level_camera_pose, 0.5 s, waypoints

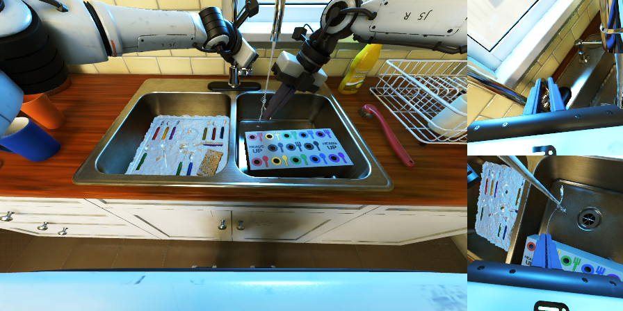R 110 311 409, -38 92 6, 92 37 15, 1. L 65 213 617, 43 44 79, 67 43 -61, 15. Base. Head 0 52. Camera 489, 0 79 61, 100 0 0
R528578352462592506592537515001 L516553404543544579567543439015 B500500500 E500500

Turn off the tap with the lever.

R528574350432573495573568502000 L516553404542544579567544440011
